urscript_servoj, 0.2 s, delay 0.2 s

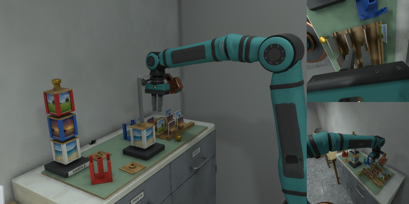R joints 28 5 95 6 80 84, 641 -281 130, 4 9 -100, 93 -38 0, 20. Camera 311 1012 520, 25 -93 -26, -97 -24 -6
servoj([0.4852, 0.0838, 1.6595, 0.1008, 1.4038, 1.4576])
rq_move(210)

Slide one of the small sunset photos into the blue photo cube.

servoj([0.5461, 0.0443, 1.7353, 0.0018, 1.3614, 1.4143])
